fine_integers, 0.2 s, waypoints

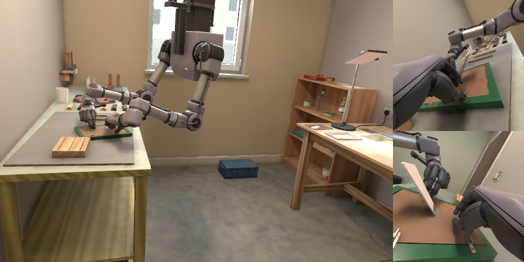R 565 -24 42, 1 57 -82, 34 77 54, 7, tips 17 40 122, 22 61 126, 5 61 125, -11 40 66, -27 38 60. L 479 63 49, 0 -56 -83, -34 78 -53, 13, tips 13 -33 124, 22 -61 125, 5 -62 125, -11 -40 66, -27 -38 60. Base. Camera 907 1459 496, -53 -80 -29, -85 53 8
56469,-2364,4230,-5083,-28676,-9032,662,1711,3970,12233,2171,6128,12559,500,6135,12534,-1131,4014,6595,-2708,3780,5969,47879,6257,4909,5008,-28699,8788,1306,1260,-3317,12359,2169,-6090,12494,500,-6155,12518,-1131,-4015,6597,-2707,-3773,5954,0,0,0

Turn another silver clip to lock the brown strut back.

56127,-2553,2700,-5156,-28659,-8818,4656,321,-30,12433,2160,6188,12487,500,6156,12458,-1133,4013,6605,-2713,3702,5917,47650,6249,4865,5023,-28656,8780,1407,1717,-3216,12458,2145,-6108,12498,500,-6176,12516,-1137,-4014,6606,-2711,-3773,5923,-1,4,0
